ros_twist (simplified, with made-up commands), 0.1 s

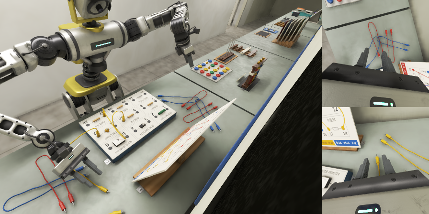R 470 -321 866, 80 26 -54, 31 -95 0, 38. L 378 329 1060, 24 41 -88, 86 -50 0, 37. Base. Camera 779 -411 1470, -44 60 -67, 74 66 11

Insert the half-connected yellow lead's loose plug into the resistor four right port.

right_twist: {linear: {x: 0.000, y: -0.002, z: -0.024}, angular: {x: -0.03, y: 0.04, z: 0.04}}
right_gripper: {position: 0.038}
left_twist: {linear: {x: 0.000, y: 0.000, z: 0.000}, angular: {x: 0.00, y: 0.00, z: 0.00}}
left_gripper: {position: 0.037}
cmd_vel: {linear: {x: 0.000, y: 0.000}, angular: {z: 0.00}}
